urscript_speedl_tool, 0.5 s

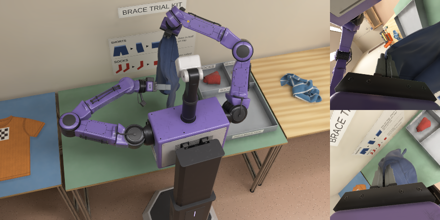R 24 1174 1361, -17 89 43, 92 30 -26, 8. L 28 1335 1147, 95 26 18, -32 73 60, 7. Base. Camera 1770, 1 80 60, 100 -1 0

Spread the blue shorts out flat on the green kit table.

speedl(in_tool([0.049, 0.037, 0.066, 0.00, 0.04, 0.38]), a=5) # right
rq_move(232) # right
speedl(in_tool([-0.039, -0.082, 0.075, -0.17, 0.09, -0.55]), a=5) # left
rq_move(243) # left
set_base([0.000, 0.000, 0.000])
